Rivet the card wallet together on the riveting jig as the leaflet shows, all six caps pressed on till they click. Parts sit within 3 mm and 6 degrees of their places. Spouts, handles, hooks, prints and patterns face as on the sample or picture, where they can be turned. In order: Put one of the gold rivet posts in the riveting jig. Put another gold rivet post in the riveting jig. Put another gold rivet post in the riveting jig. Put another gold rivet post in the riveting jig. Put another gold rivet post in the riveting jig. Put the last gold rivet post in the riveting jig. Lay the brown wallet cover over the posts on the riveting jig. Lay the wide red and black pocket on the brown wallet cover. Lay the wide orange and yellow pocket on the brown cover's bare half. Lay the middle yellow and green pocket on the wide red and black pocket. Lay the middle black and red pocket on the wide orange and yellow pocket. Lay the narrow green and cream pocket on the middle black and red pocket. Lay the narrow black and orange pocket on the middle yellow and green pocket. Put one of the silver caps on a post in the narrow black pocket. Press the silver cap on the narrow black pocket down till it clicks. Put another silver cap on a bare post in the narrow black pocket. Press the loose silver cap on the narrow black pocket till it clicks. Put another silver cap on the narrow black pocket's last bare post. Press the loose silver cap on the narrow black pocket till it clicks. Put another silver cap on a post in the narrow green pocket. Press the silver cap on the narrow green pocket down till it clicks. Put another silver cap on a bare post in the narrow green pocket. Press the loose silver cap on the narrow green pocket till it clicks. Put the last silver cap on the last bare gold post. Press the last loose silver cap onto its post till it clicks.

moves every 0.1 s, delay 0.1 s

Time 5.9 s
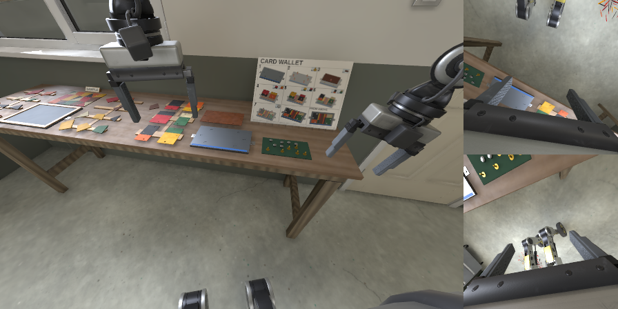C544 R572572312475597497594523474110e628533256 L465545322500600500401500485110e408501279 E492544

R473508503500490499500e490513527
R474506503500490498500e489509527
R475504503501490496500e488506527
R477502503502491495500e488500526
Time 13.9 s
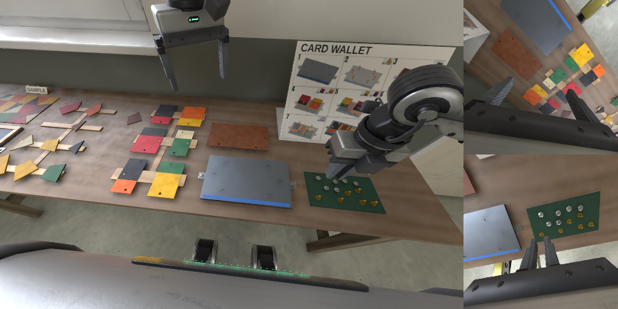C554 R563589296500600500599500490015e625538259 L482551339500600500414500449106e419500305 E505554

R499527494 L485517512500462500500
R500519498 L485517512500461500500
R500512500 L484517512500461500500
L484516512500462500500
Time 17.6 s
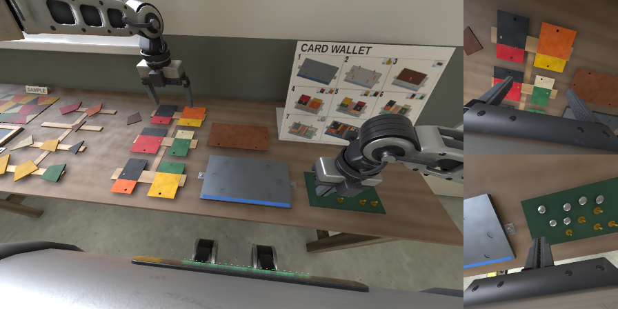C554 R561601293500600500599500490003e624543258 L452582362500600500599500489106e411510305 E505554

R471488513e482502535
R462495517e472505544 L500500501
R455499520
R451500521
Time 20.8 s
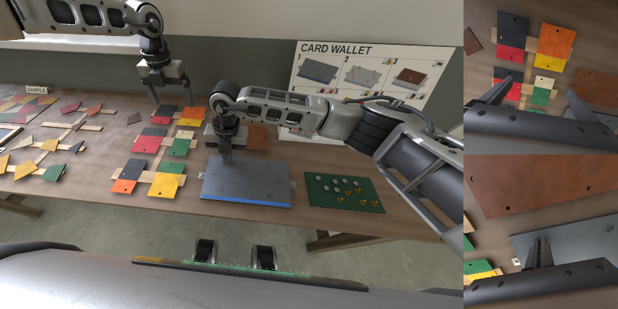C554 R497606321500600495599500490003e566551302 L453582362500600500599500489106e412510305 E505554

R500501499503500500500
hold
hold
hold
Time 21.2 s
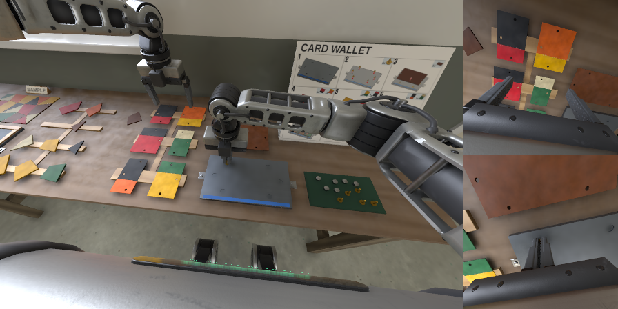C554 R497606321499600500599501490003e567551302 L453582362500600500599500489106e412510305 E505554

R500501500500500500512
hold
hold
hold
R500497500
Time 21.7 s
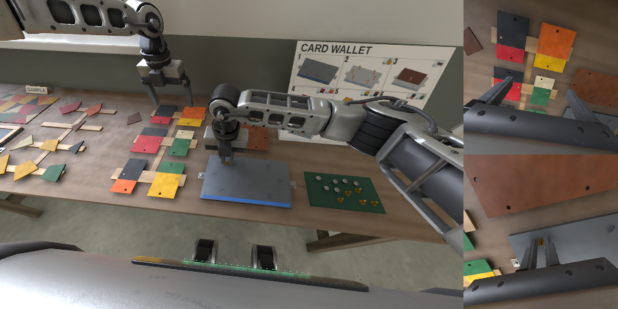C554 R497606321499600500599501490015e567551302 L453582362500600500599500489106e412510305 E505554

R500492500
R503485499
R507480498500500499500
R515481494
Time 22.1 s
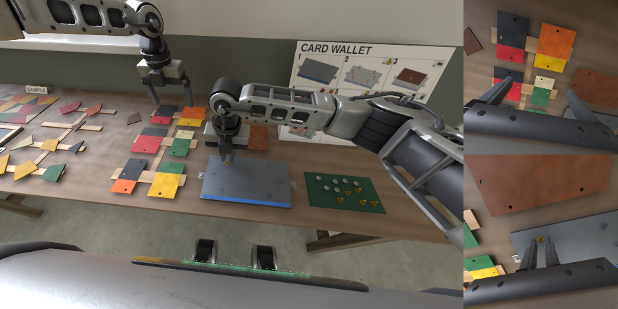C554 R498602320500600500599500490015e568549302 L453582362500600500599500489106e412510305 E505554

R526488490
R537495486
R544499484
R548501482
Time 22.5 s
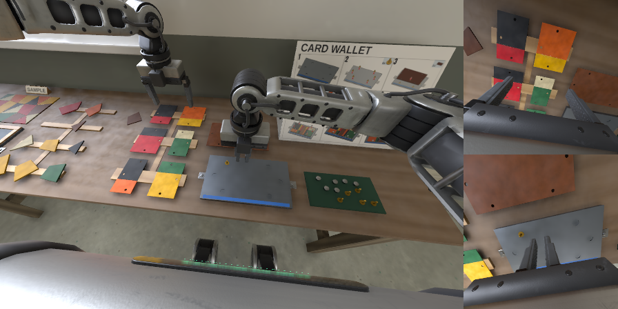C554 R511597316500600500599500490015e579547300 L453582362500600500599500489106e412510305 E505554

R550501481
R551500481
R550500481
R550500481
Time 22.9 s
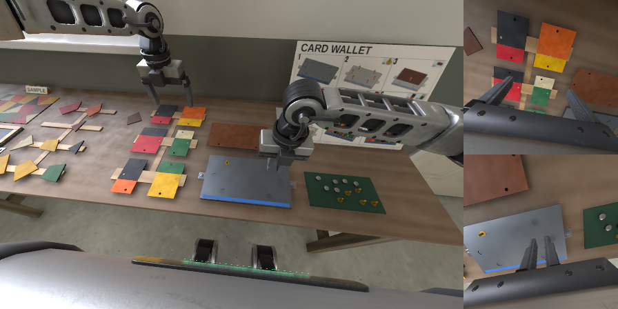C554 R533597307500600501599500490015e600546289 L453582362500600500599500489106e412510305 E505554

R551500481
R550500481
R550500481
R549500482
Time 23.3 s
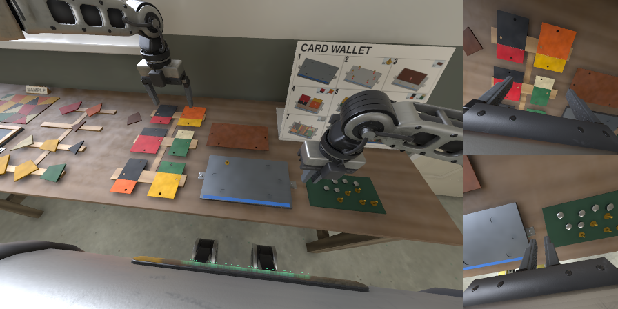C554 R555597299500600500599500490015e619542270 L453582362500600500599500489106e412510305 E505554

R546501483
R537504486500501500500
R527509490
R516513494
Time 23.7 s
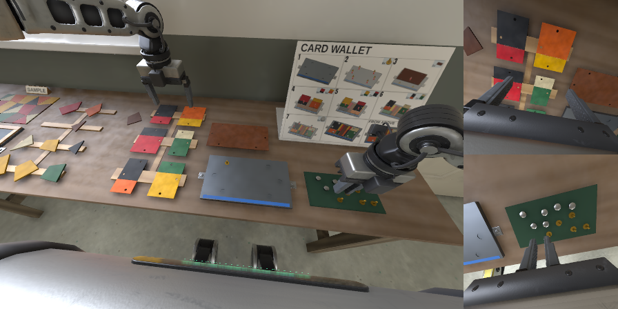C554 R574598292499600501599501489015e629537247 L452582362500600500599500489106e412510305 E505554

R507513497
R502509499
R501504500
hold
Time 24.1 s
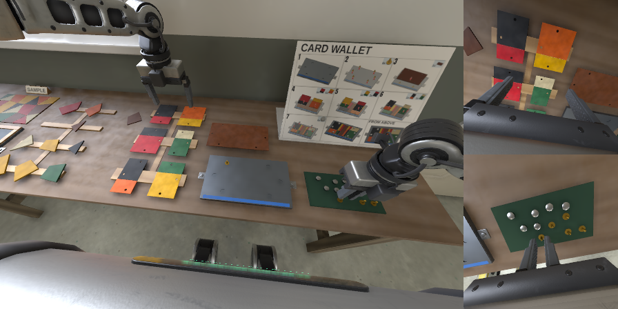C554 R577603291500600500599500489015e630536242 L453582362500600500599500489106e412510305 E505554

hold
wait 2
R500504501
R501509501
R501511501
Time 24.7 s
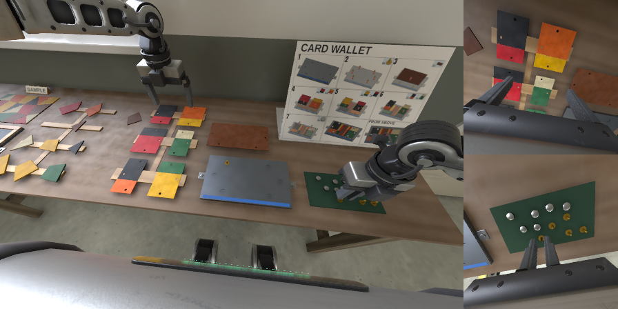C554 R577604291500600500599500489015e630537243 L453582362500600500599500489106e412510305 E505554

R500509500
R499505500
hold
R500500500
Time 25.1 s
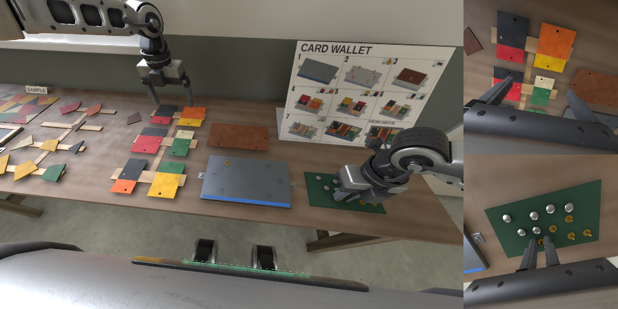C554 R577607291500600500599500489015e629538243 L453582362500600500599500489106e412510305 E505554

R500500500500500500485
hold
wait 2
R500499500
R500495500
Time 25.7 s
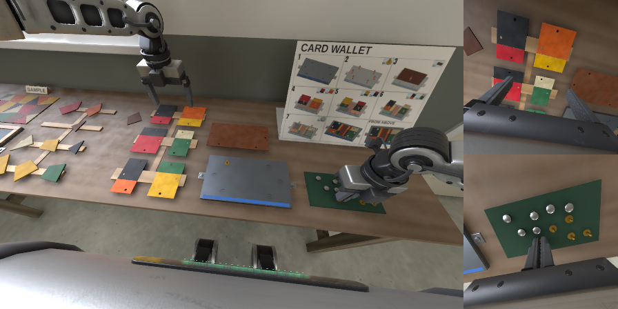C554 R577607291500600500599500489003e629538243 L453582362500600500599500489106e412510305 E505554

R500489500
R497481501
R491476502
R481481504
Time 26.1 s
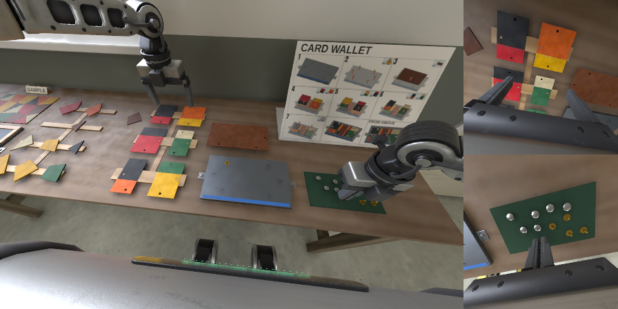C554 R576603291500600500599500489003e629537243 L453582362500600500599500489106e412510305 E505554

R471488506
R461494508
R454498510e477512552
R450500511
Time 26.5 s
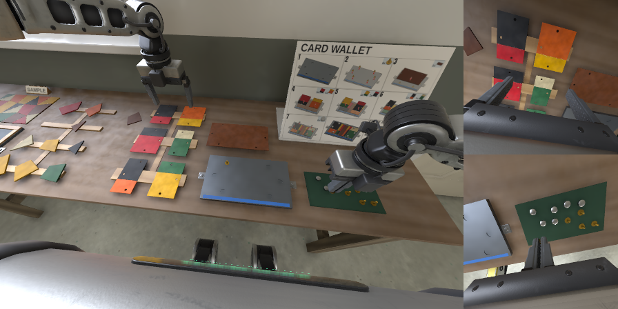C554 R564596294500600500599500489003e626540256 L453582362500600500599500489106e412510305 E505554

R449501511
R449501511
R448500511
R448500510
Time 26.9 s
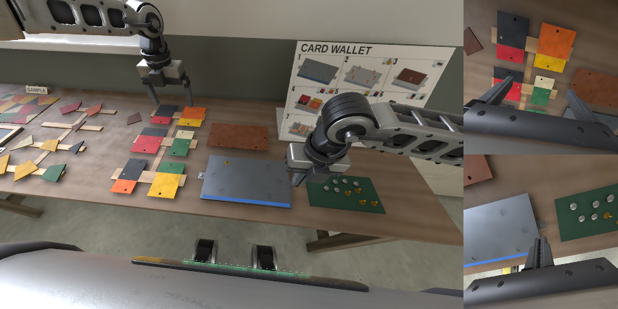C554 R542597299500600500599500489003e611546279 L453582362500600500599500489106e412510305 E505554

R449500510
R449500511
R449500511
R449500511
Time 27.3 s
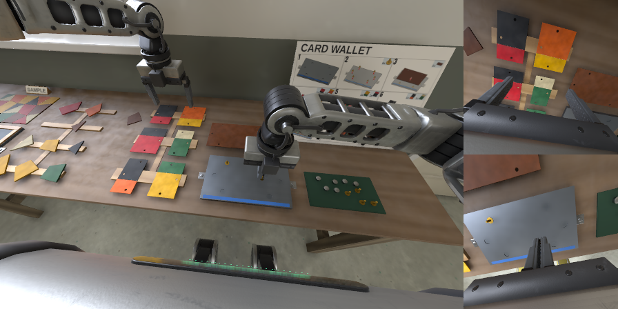C554 R516597304500600500599500489003e584549297 L453582362500600500599500489106e412510305 E505554

R450500511
R454500509
R460502508
R471509506
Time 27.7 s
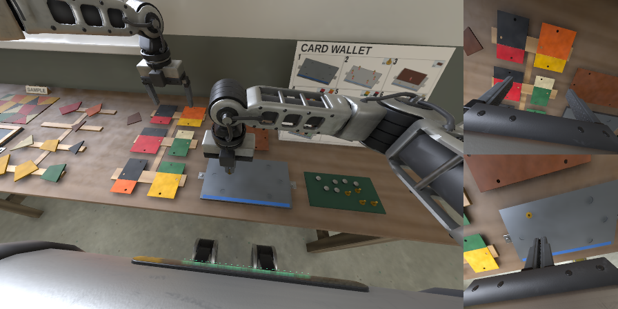C554 R497597308500600500599500489003e568549302 L453582362500600500599500489106e412510305 E505554

R481516504
R491516502
R497512501
R500507500
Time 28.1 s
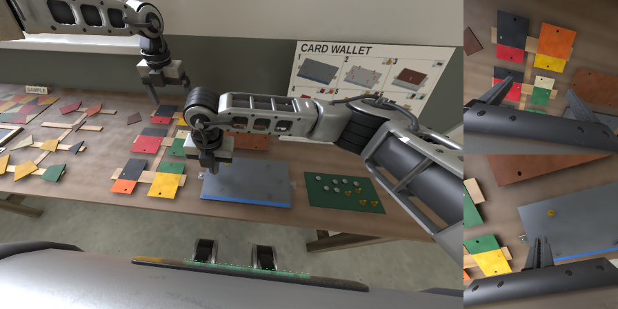C554 R488602310500600500599500489003e559551302 L453582362500600500599500489106e412510305 E505554

R500502500
hold
hold
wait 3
R500503500495500500500
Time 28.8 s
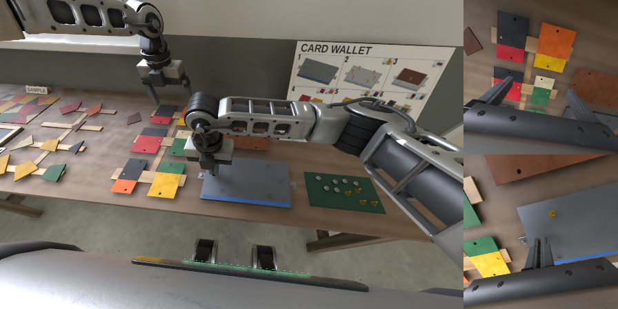C554 R487604310500600500599500489003e559552302 L453582362500600500599500489106e412510305 E505554

R500505499491500501500
R500505499493500501500
R501504500
hold
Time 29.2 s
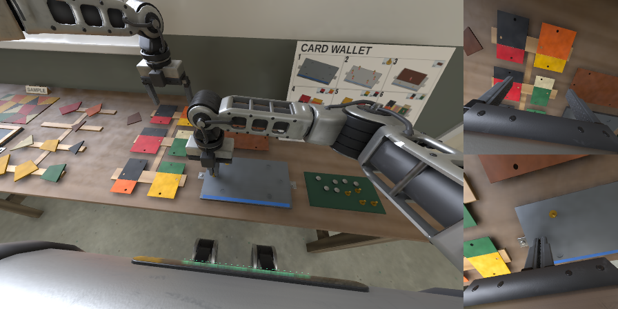C554 R487605309499600491599500489003e559553302 L453582362500600500599500489106e412510305 E505554

R500501501
R500501502503500500500
R500501502505500499500
R500501500505500499500
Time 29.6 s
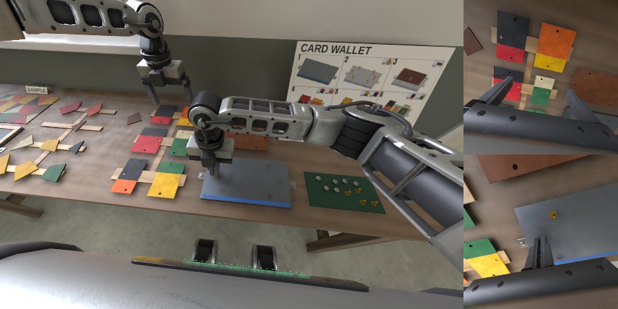C554 R488606310499600494599500489003e559553302 L452582362500600500599500489106e412510305 E505554

R500501499505500500500
R500501499503500500500
hold
hold
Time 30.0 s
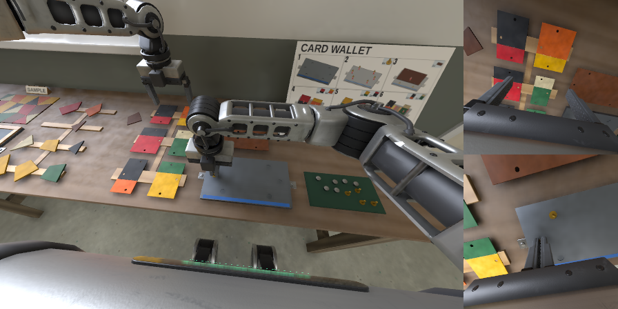C554 R488606310500600500599500489003e559552302 L453582362500600500599500489106e412510305 E505554

R500501500500500500512
hold
hold
hold
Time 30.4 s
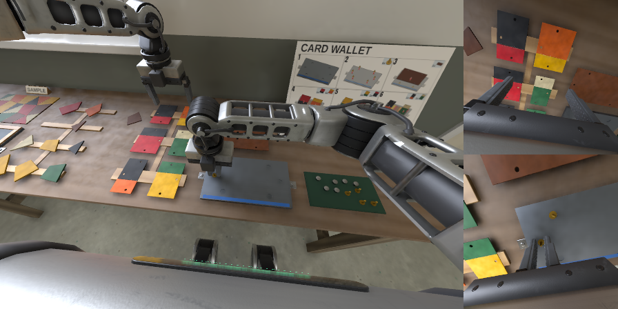C554 R488606310500600500599500489015e559552302 L453582362500600500599500489106e412510305 E505554

R500497500
R500492500
R503485499
R507479499
R516481498
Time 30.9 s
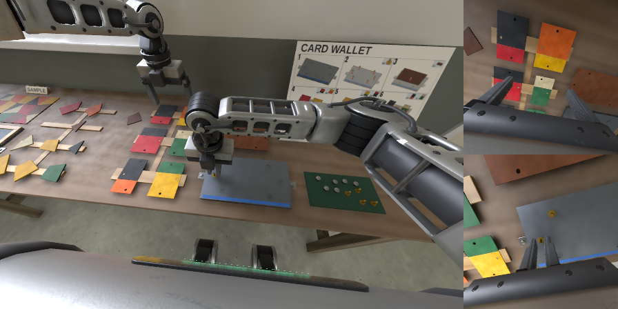C554 R488603310500600500599500489015e560551302 L453582362500600500599500489106e412510305 E505554

R528489496
R539495495
R547498493
R552500492
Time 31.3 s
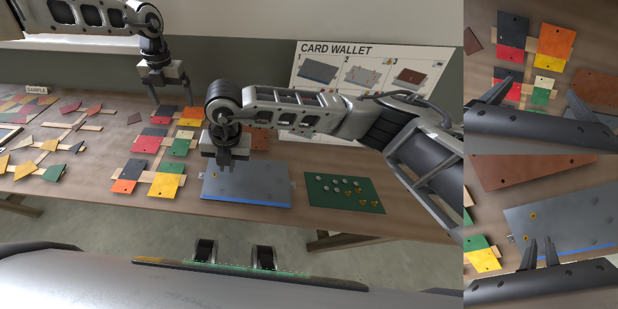C554 R500597308500600500599500489015e571548302 L453582362500600500599500489106e412510305 E505554

R554501492
R553500493
R553500493
R553501492
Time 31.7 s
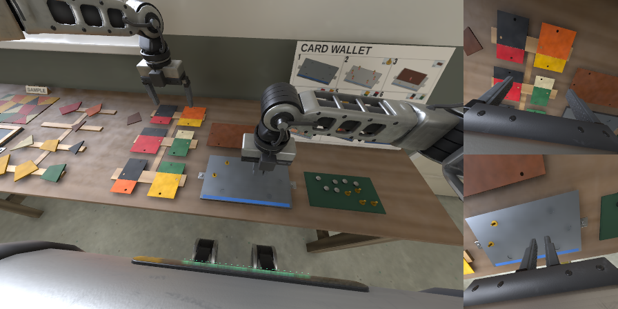C554 R523597305499600500599501489015e594547293 L453582362500600500599500489106e412510305 E505554

R553501492
R554500492
R554500492
R553500493
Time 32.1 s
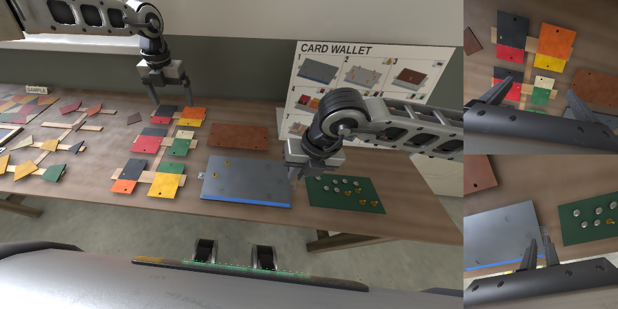C554 R547597301499600500599501489015e615544275 L453582362500600500599500489106e412510305 E505554

R553500493
R552500493
R548500493
R540503494
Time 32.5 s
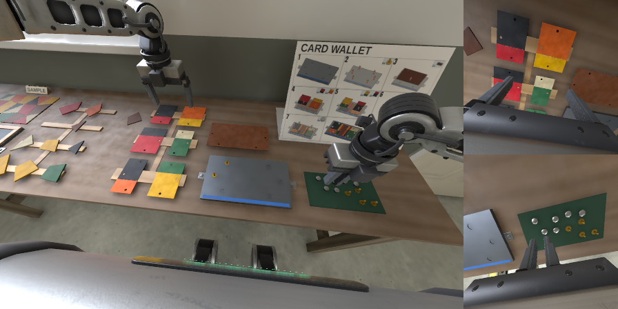C554 R570597298499600500599501489015e627538253 L453582362500600500599500489106e412510305 E505554

R529509496
R518513498
R508513499
R502510499
